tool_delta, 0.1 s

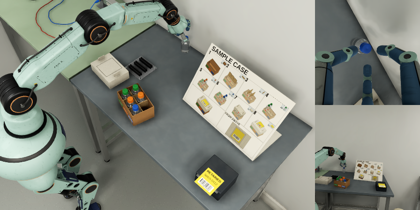R 115 1088 1243, 35 86 37, 92 -25 -29, 42, tips 0 -29 147, 25 14 147, -25 14 146. Base. Camera 1217, -1 80 60, 100 1 0

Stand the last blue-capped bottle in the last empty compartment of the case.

R501500502500500500501t500500500i499500499m500500500 B500500500
